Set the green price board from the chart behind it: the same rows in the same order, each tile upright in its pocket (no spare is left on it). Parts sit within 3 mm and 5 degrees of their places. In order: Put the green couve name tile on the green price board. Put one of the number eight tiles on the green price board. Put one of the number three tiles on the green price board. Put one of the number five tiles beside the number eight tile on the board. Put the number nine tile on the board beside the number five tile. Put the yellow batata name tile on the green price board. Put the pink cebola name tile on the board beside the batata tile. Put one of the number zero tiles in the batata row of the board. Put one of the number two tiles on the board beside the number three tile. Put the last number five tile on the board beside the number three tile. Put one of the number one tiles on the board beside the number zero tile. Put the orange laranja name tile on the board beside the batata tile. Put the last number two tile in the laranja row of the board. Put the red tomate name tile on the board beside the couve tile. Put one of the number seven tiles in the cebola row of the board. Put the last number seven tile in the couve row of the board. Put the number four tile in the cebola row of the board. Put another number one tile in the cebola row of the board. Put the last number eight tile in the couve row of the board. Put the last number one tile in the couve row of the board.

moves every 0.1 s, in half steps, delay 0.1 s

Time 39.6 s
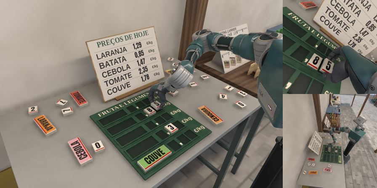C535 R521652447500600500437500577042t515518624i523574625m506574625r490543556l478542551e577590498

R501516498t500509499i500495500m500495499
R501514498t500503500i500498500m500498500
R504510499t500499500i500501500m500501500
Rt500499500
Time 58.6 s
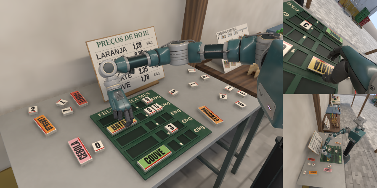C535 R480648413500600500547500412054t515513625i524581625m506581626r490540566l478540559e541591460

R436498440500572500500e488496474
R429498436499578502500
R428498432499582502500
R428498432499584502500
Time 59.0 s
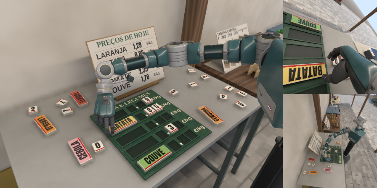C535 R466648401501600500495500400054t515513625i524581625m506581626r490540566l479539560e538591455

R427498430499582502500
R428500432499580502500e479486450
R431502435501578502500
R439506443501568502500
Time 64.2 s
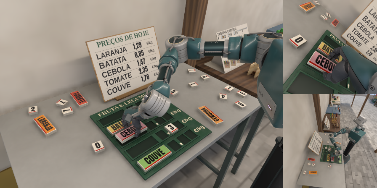C535 R492651401499600500437500577042t515518624i524575625m506575625r490543556l478541551e538585457

hold
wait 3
R501500498
R501502498
hold
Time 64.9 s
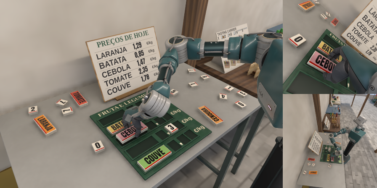C535 R492652401500600500436500577042t515518624i524575625m506575625r490543556l478541551e538585457

R501500498
hold
Rt502513498
R501502498500502500500
R500506500500504500500
R500510500500504500500
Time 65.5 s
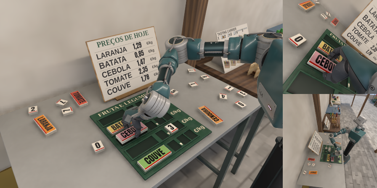C535 R492652401500600500437500578042t516518625i524575625m506575625r490543556l478541551e538586456

R500514500t501512498i499494499m500495499
R501512498t500505500i500497500m500498500
R501508498t500499500i500501500m500501500
R501504498t500499500
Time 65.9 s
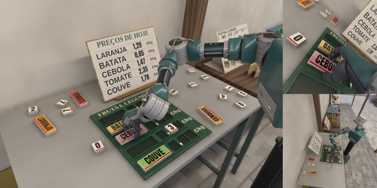C535 R492655401500600500438500579043t516518625i524575625m507575625r490543556l478541551e538587456

Rt500499500i500502500m500502500
Rt500498500i500502500m500502500
Rt500496500i500504500m500504500
Rr500499502l500500503
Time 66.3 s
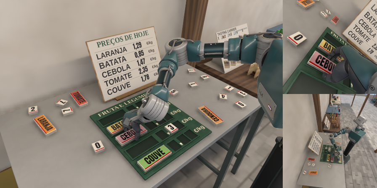C535 R492655401500600500438500579047t515516625i524577625m507578625r490543556l478541551e538588456

Rr500498506l500499503
Rr500499504l501498506
R504488499r500499503l500499504
R502474499r500498503l500500503
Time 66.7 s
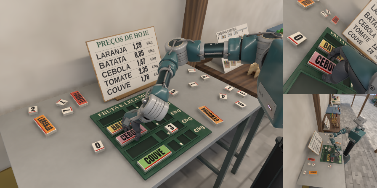C535 R492655401500600500438500579053t515513625i524580625m507580625r490541561l479540556e538587456

R494468495500502500500r500498504l500500502
R485472490i500501500m500501500
R464480477500504500500
R441486470500508500500r500501501l500500501
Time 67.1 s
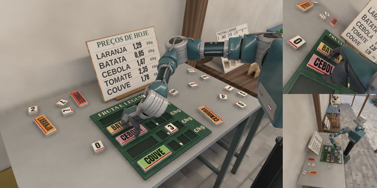C535 R490649400500600499439500579053t515513625i524581625m507581625r490539565l478540558e537585454

R417494458502512499500r500501501e474494420
R400500452501514502500r500501501e474496399
R400504452501512502500l501499501e480500391
R413508459501512502500e488504389
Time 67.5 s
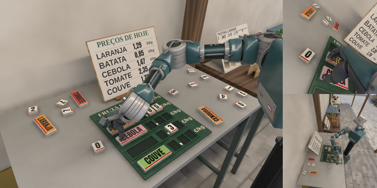C535 R472649392501600500446500584054t515512625i524581625m507581625r490540566l478540559e532584435

R439514470501508502500
R461518480501506502500
R481516491
hold
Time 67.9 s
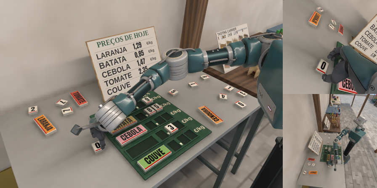C535 R459652387501600500451500587054t515512625i524581625m507581625r490540566l479539560e532586420

R502502499
hold
hold
R504504499
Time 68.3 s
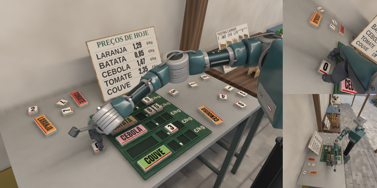C535 R459653386500600500451500587054t515512625i524581625m507581625r490540566l479539560e532587420

R504510499500498500500
R504518499e508522498
R502524501t500501500i500499500m500499500e508528493
R502524501t500505500i500495500m500495500
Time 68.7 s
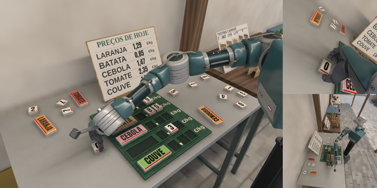C535 R459656386500600500450500587054t515512625i524581625m507581625r490540566l479539560e533590420

R502516499
R503508497i500495500m500495500
Rt500504500i500496500m500495500
R502500499i499498500m500498500
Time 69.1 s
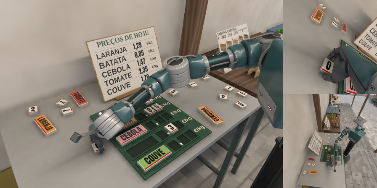C535 R459659386501600500450500587045t515516625i524576625m507576625r490540566l479539560e533591419

Rt500510498i499496499m500497499r500500498l500500498
Rt501515497i499494499m499495498r500500497
Rl501500497
Rt501515497i499492499m500492498r500500497
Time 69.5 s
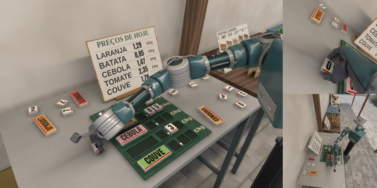C535 R459659387500600500450500587042t515519624i524575625m506575625r490540563l479539558e533592419

Rr500500497l501501497
hold
Rr500500497l500500498
Rr500500497l500500498
hold
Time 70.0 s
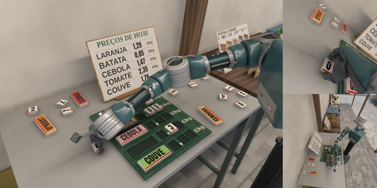C535 R459659387500600500450500587041t515519624i523575625m507575625r491540560l479539555e533592419

R504492501i500492499r500501498l500501498
R504472501
R505454503
R511452507500498500500r499501499l500501499
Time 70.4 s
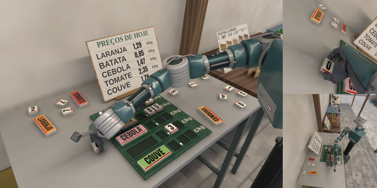C535 R459656387500600500450500587041t515519624i524575625m507575625r491541558l479540552e532589421

R520464519
R536476537500496500500
R554486555500494500500r500501499l500501499
R572494574500494500500e518496618
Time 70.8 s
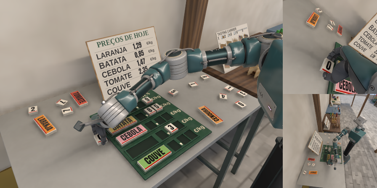C535 R464649392500600500448500585041t515519624i524575625m507575625r490542557l478541552e533588436

R584500588500492500500e529496627
R591500594499492498500e543498631
R591500594499490498500e551498623
R590502592499490498500e559494614
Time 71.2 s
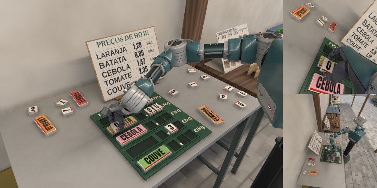C535 R481648410499600500443500582041t515519624i524575625m507575625r490542556l478542551e541587462

R586506585501492498500e564494604
R574508572501494498500e561496584
R556512556502494499500e549498560
R538514537
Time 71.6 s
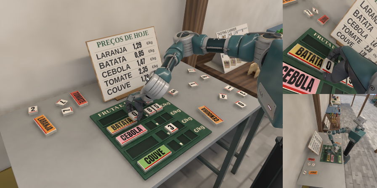C535 R497649427500600500439500579041t515519624i524575625m507575625r490542556l478542551e553586480

R523514520
R511508507499500498500
hold
hold
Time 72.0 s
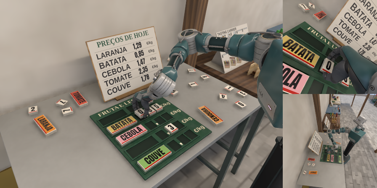C535 R501652431500600500438500578041t515519624i524575625m507575625r490542556l478542551e556586483

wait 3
R501498498
hold
hold
R501502498
R501506498
R501512498
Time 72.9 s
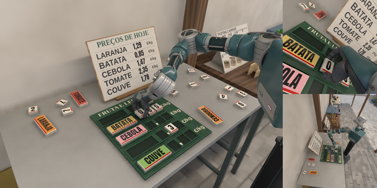C535 R501652431500600500438500578041t515519624i524575625m507575625r490542556l478542551e556586483

R501514498t501511498i499494499m499495499r500501500
R501512498t500504500i500498500m500498500r500501500
R501506498t500499500i500501500m500501500r500499500
Rt500499500i500501500r500499500
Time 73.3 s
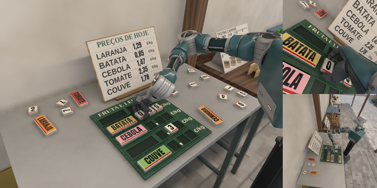C535 R501655431500600500438501578043t515517624i524575626m507575625r490543556l478542551e556588482

Rt500499500i500502500m500502500
Rt500498500i500503500m500503500
Rt500496500i500504500m500504500
Ri500504500r500500501l500499501
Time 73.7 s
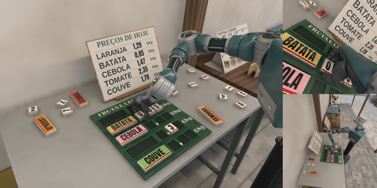C535 R501655431500600500438500578049t515515624i524578625m507579625r490542556l478542551e556588482

Rr500498503
Rr500499506l501498505
R504486499l500499503
R504472501r500500503l501499506
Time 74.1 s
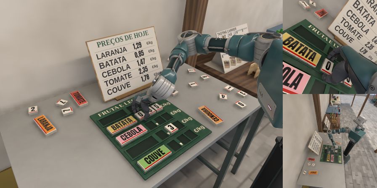C535 R501654431500600500438500578053t515513624i524581625m507580625r490541561l479540555e556587483

R505468509501502502500r500500502l500499504
R511474522500506500500m500501500r500500502l501499504
R520482546500510500500l500500502
R531488570500514500500r500500502e549484546
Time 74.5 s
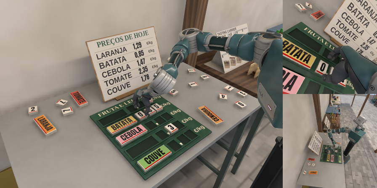C535 R503649436500600500441500581054t515513624i524581625m507581625r490541564l479539559e559585487

R545496595500518500500r500500502e570480559
R556498613500520500500e590482565
R566500622500522500500e604484563
R570498623500522500500e613478558
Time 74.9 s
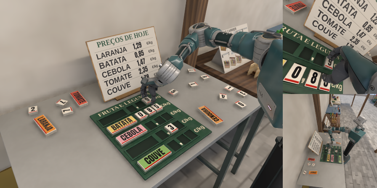C535 R514648459500600499453500588054t515513624i524581625m507581625r490540566l479539559e577581499

R572498623502522499500e617474551
R574500622502522499500
R576500621500522500500
R576500621500522500500
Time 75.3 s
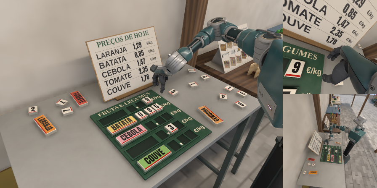C535 R529648485500600500467500594054t515513624i524581625m507581625r490541566l479539559e601576508

R576498623500522500500
R574498624500522500500
R573498624502522499500
R571500625502522499500
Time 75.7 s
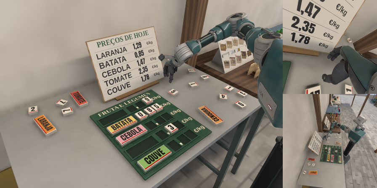C535 R544648511500600500482500598054t515513624i524581625m507581625r490541566l479539559e623571509

R565500627500524500500
R563498627500524500500
R556498632502526499500e534494494
R548498634502526499500e516504499
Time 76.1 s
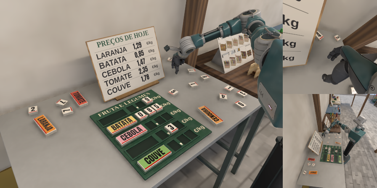C535 R557648538500600499499501600054t515513624i524581625m507581625r490541566l479539559e634567507

R535498638500528500500
R523498639500528500500
R503500637502528499500
R484502628502528501500
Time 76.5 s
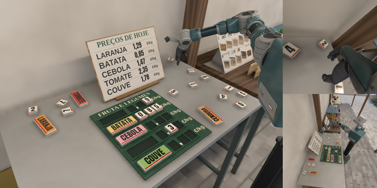C535 R562649567500600499519501598054t515513624i524581625m507581625r490541566l479539559e628569508

R469506607502526501500
R464510582502520499500
R467514551504514499500
R477516528504508499500
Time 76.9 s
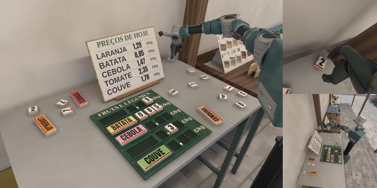C535 R556651586500600499534501594054t515513624i524581625m507581625r490541566l479539559e608575509

R488512508
R496504499
hold
hold
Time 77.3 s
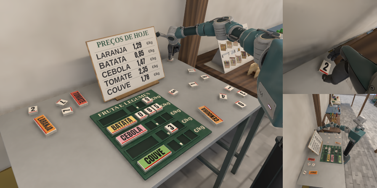C535 R554653587500600500535500594054t515513624i524581625m507581625r490541566l479539559e604577508

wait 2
R503498495
hold
R505496494
hold
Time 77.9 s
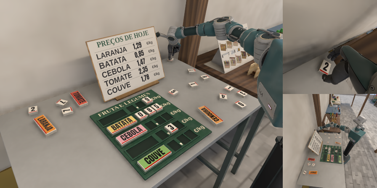C535 R554653587500600500535500594054t515513624i524581625m507581625r490541566l479539559e604577508

hold
R501498496
R501502496
R501508498
R503516497500502500500
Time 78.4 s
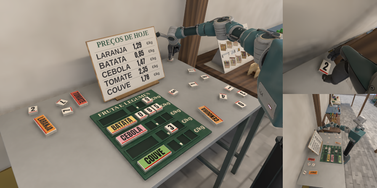C535 R554653587500600500535500594054t515513624i524581625m507581625r490541566l479539559e604577508

R503522497
R503522495t500505500i500495500m499495500
R501516496
R503508497t500505500i500495500m500495500
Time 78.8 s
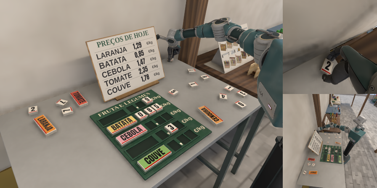C535 R554658587500600500535500593050t515514624i524579626m506579625r490541566l479539559e601579508

Rt500504500i500495500m500495500
Rt500499500i499499500m500499500
Rt500505499i499497499m500498499
Rt501511498i499496499m500497499r500500497l500500497
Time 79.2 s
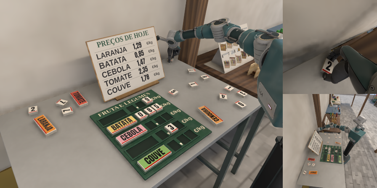C535 R554659587500600500536500593044t515516624i524575625m506576625r490541566l479539559e601579508

R503486495t501516498i500494499m500495499l501500497
R503464495t501514498m500494499
R506450492i499492499m500493498r500500497l501501498
R514452483t500513498i499491499m500492498l500500498
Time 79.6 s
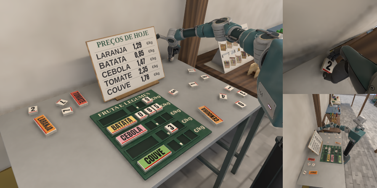C535 R554653587500600500535500593042t515519624i524575625m506576625r490540562l479540556e604577508

R523466464r500500497l500500498
R533478444r500500497l500500498
R538488418
R539494392i499493499r499501497l500501498
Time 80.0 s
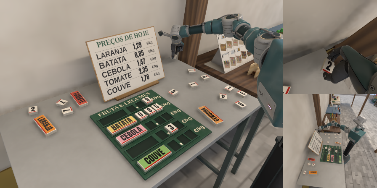C535 R560648577500600501536499593041t515518624i524574625m507575625r491540559l479540554e618572509

R529498372498500501500
R518500363e557488494
R504502359t501513498m499494499r500501499l500501498e536494495
R494502360498498499500e518498499
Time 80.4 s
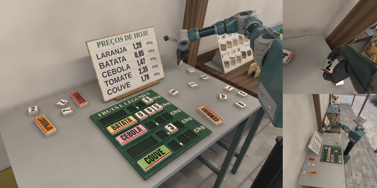C535 R564648550500600501535499593041t515518624i524574626m506575625r490541557l478541552e631569508

R483500359498494499500r500501499e501500502
R479500360498490499500r500501499e487504504
R471500360498486501500i500494499e472508504
R467502362498484499500
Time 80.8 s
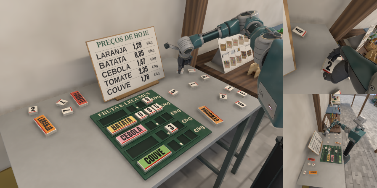C535 R560648522499600501529500596041t515518624i524574626m506575625r490542556l478542551e629569508

R463502363498480499500
R461502363498478499500
R460500364500478500500
R458500364500476500500
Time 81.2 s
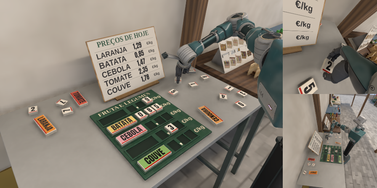C535 R552648494500600500515500599042t515518624i524575626m506575625r490543556l478542551e614573509

R456500365498474501500e392524488
R456500367498474499500
R457498369500472500500
R458500366500470500500t501512498
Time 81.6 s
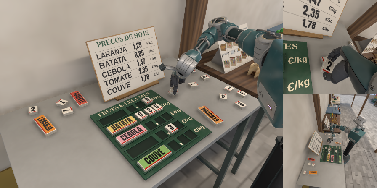C535 R542648467500600500496500600042t515518624i524575626m506575625r490543556l478542551e590579505

R458500366500470500500e380530446
R458498366500468500500e379522432
R458498366500466500500e381502423
R460498366498466501500e384480411
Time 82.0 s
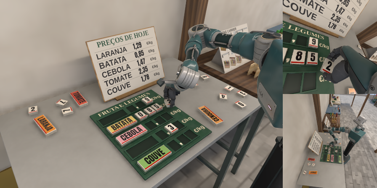C535 R533648440500600501473499596042t515518624i524574626m506575625r490543556l478542551e564584491

R463498367498464501500e389460401
R468500370500462500500e404466395
R473504383500464500500e428484407
R480508399500470500500e450502423
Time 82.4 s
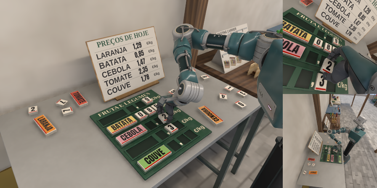C535 R526648414500600500450500586042t515518624i524574626m506575625r490543556l478542551e544578470

R488512426500476500500e469510445
R493514450498484501500e483512463
R496514472498490501500e492508481
hold
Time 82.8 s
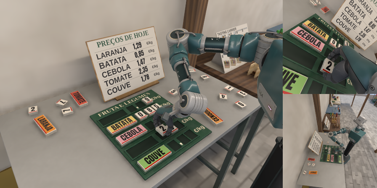C535 R523651403500600500439500579042t515518624i524574626m506575625r490543556l478542551e539580461

hold
hold
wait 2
R502500499
hold
